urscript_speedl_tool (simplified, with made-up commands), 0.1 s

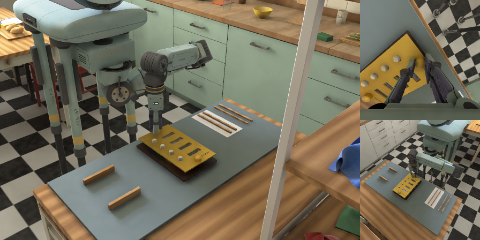R -76 692 1069, 0 100 0, -11 0 99, 23. Base. Camera 770, 1 53 85, 100 -1 0

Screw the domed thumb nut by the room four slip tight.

speedl(in_tool([0.000, 0.000, 0.000, -0.02, 0.01, 2.07]), a=5)
rq_move(225)
set_base([0.000, 0.000, 0.00])
